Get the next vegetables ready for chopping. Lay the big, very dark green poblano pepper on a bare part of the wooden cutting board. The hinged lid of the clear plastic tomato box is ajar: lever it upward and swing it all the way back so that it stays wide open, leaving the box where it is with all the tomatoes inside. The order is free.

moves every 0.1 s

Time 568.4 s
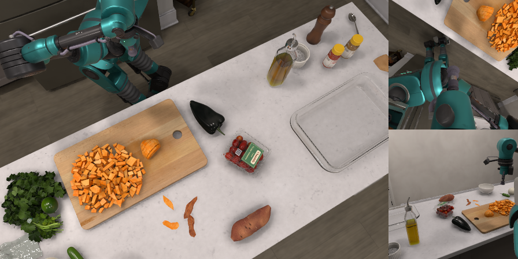C569 R459677374500600500473500404040e396659357

hold
R505504499500502500500e504500497
R513510497499506500500e511500492
R523518494498510500500e516496492
R532525492497514500500e520490498
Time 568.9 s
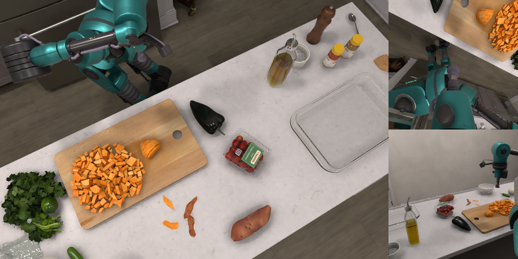C569 R467683372500600498462498407040e400658354

R537529491496517500500e527490496
R539531490496518499500e533493492
R540532490496517499500e537495490
R540532490496517499500e540497489
R540531490496518499500e542499491
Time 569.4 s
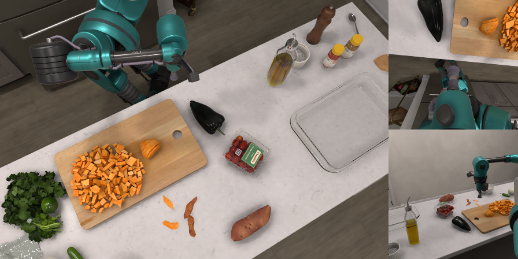C569 R488700367498600490434491425040e420654351

R540531490496518499500e544503491
R540533490495518498500e544508491
R539534489496517498500e544511493
R536535489496517499500e542516492
R533536488496517499500e539519493
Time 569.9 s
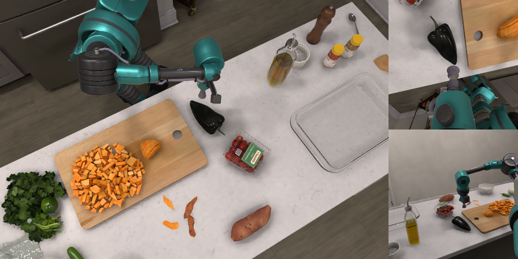C569 R509719361494599484413487452040e444658347

R527537488496517499500e533520494
R520536489496517499500e527518495
R513530491497514499500e519517495
R507522493498509499500e510513495
R503513496498505499500e505507497
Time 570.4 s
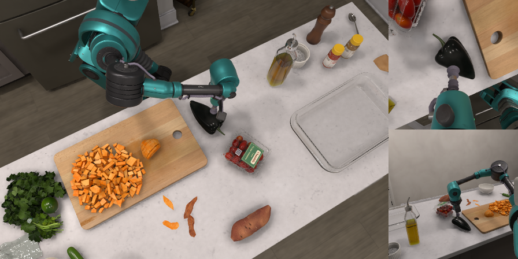C569 R517735356491598481404486475040e458668344

R501504499499502499500
hold
R500500500
R500500500500500500460
R499506499
R498515497
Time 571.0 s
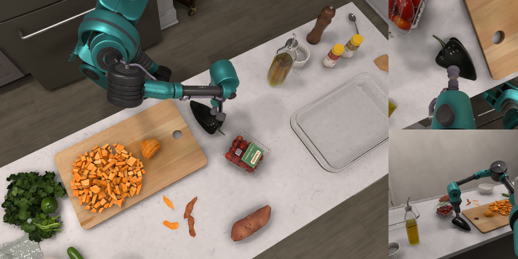C569 R517736356491598480404486476040e459669344

R498517496
R499514497
R499511498
R499509499
R499506499
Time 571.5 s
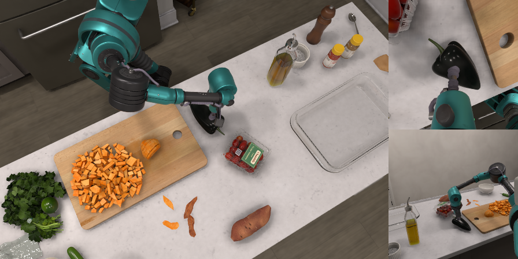C569 R517743355491598480404486476000e460671343

R499504499
hold
hold
R499493499500502500500
R497482498500505500500
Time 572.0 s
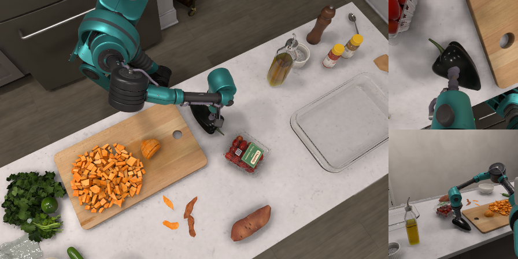C569 R516743354491598480403487477000e459671343

R493472495500508500500
R486470492500510501500
R475480485500511501500
R465492478500511500500
R460498475500511500500
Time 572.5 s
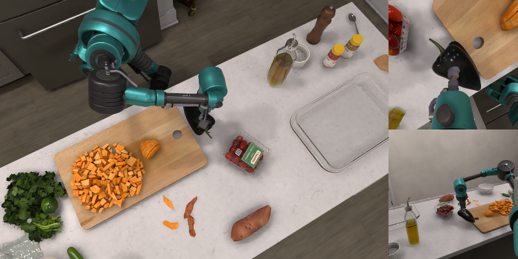C569 R506731347488598482401487495000e445669339

R460500475500511501500
R463503477500510501500
R467507480500509501500
R478514487499509501500
R490519494499507501500
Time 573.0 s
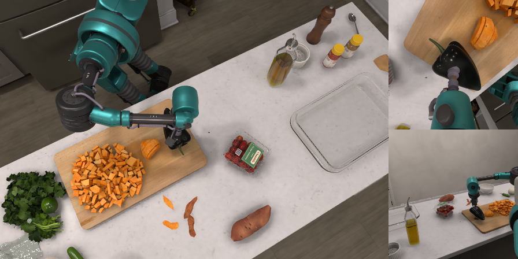C569 R488735336485598485402487514000e426680332

R497517498500504501500
R499511499
R500505500
hold
R500502500
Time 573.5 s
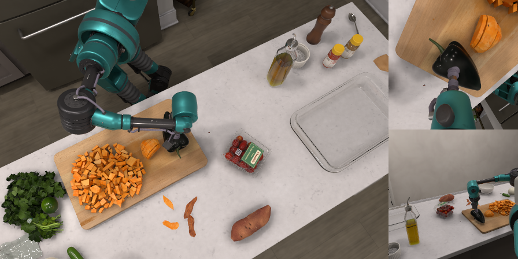C569 R487740336484598485403486518000e426682332

hold
hold
R500502500500500500530
hold
hold
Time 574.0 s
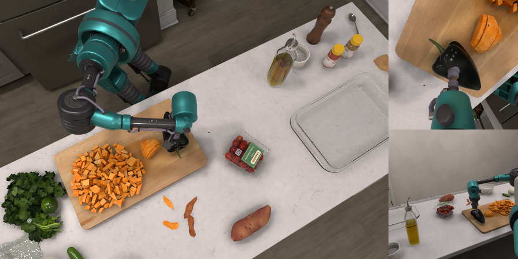C569 R487740336484598485403487518040e426682332

hold
R501500499
R501497500500499499500
R501493500499499497500
R500488500497500493500e487510498
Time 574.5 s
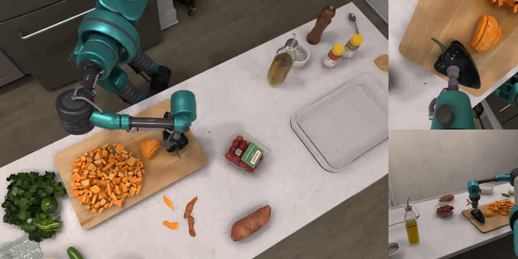C569 R487738336487598484402490517040e425682332

R501483501495500488500
R505485501494500485500
R510489501494500484500
R516494501494500484500
R521498501493500484500
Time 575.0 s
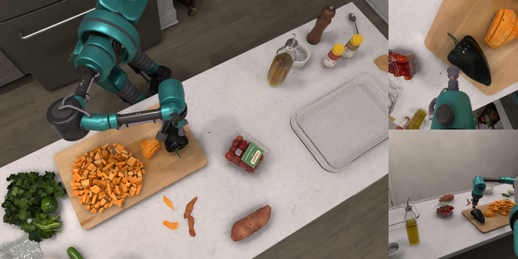C569 R493732336516595473404521517040e418691330

R523501502493500485500
R524503502493500484500
R524504501493500483500
R523504501493499484500
R523503502494499484500
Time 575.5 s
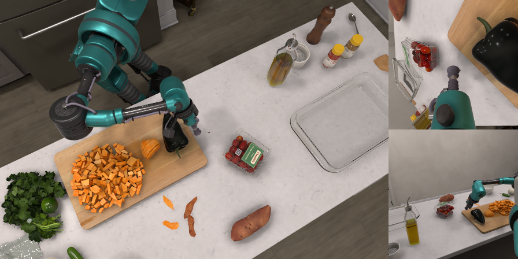C569 R505734337543582462414550512040e420689330

R524503502494500483500
R523503501493500483500
R523503501493499484500
R521503502494499486500
R517503501495500488500
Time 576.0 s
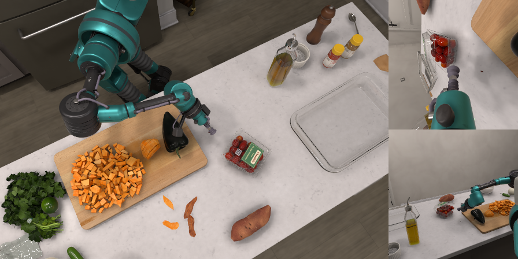C569 R518735338564561454432574504040e427685331

R510502501497500492500
hold
hold
R508502494
R517505489
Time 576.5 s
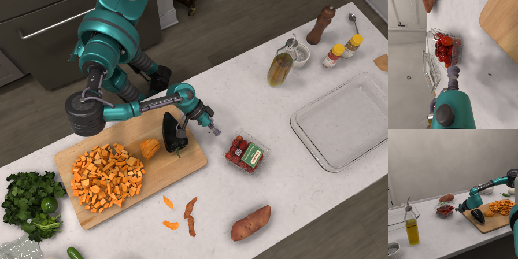C569 R521736337567557453436577503040e431684331

R520506489
R518505490
R515502491
R513500491
R511496492
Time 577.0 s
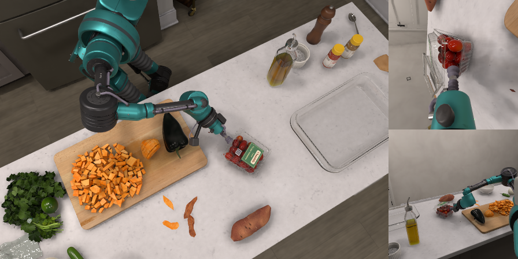C569 R531738331567558453436577503040e440680333

R509491494
R509487495
R509485494
R510483493
R512481492
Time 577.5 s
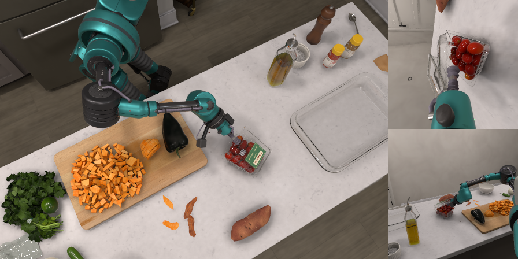C569 R536731328567558453436577503040e442677335

R516480490501500501500
R519480488
R523482485501499501500
R525485483501499501500
R527490482501500501500
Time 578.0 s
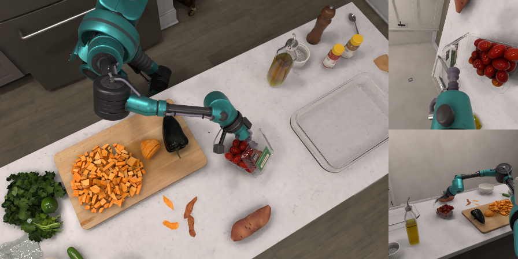C569 R548720320566560455434575504040e450673338

R529495481501500501500
R529502480501500502500
R529506481
R527510483501500501500
R525515483501500501500
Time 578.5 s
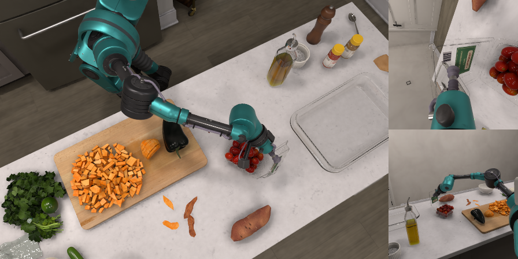C569 R564722310564563456432573506040e465680341

R523521484501500502500
R520525487501500502500
R515526490501500501500
R511526493501500501500
R506523496501500501500
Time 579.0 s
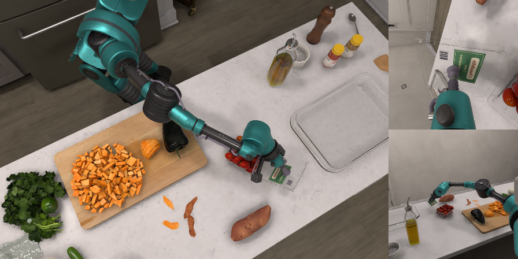C569 R573735305561566457429570507040e478694345

R503519498500500501500
R501514498
R501511499
R501507500
hold
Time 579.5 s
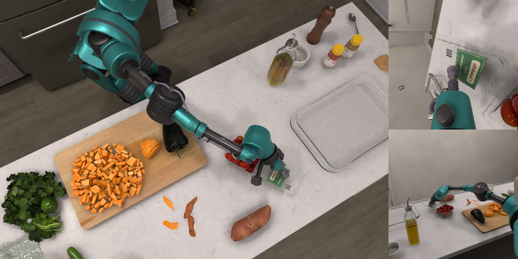C569 R574741304561567457429570507040e481699346

hold
hold
R497492502
R494483504
R490474506
R488469508e484476493
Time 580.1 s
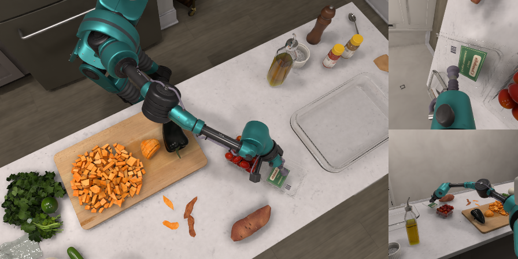C569 R572734306561566457429570507040e477693345

R487465509e481476494
R487463510
R488466509501500501500
R489471508
R492479505
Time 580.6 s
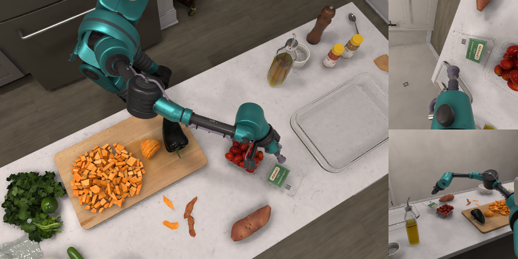C569 R565716311561567458429570508040e468680343

R495486503
R498493502
hold
hold
hold
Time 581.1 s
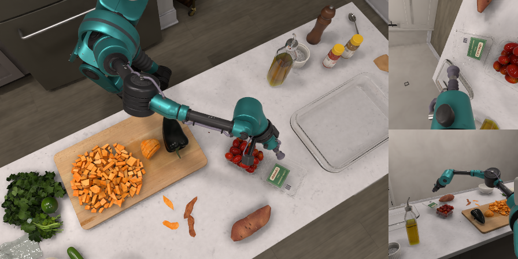C569 R563712312561567458429570508040e466678343

hold
hold
hold
hold
hold
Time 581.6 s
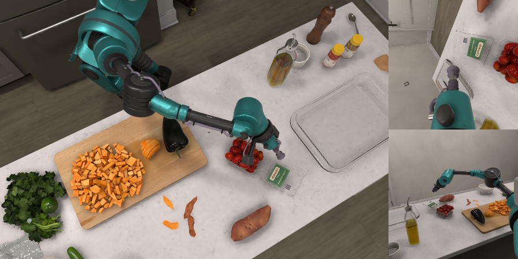C569 R563712312561567458429570508040e466678343

done
